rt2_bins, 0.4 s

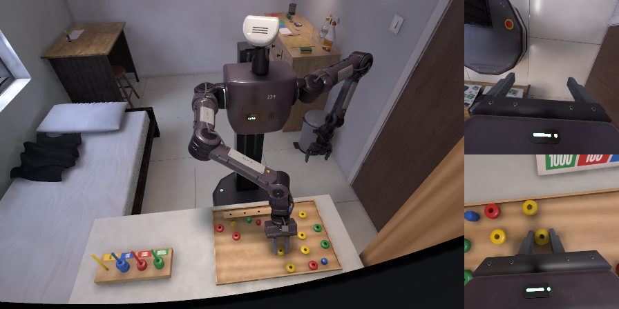R 613 -3 783, 50 0 -87, -2 -100 -1, 31. L 53 380 644, 0 0 -100, 0 100 0, 110. Base. Camera 976 -221 1697, -70 8 -71, 12 99 -1

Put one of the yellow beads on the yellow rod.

0 128 115 158 128 128 128 255 128 128 128 128 128 128 0 128 128 128
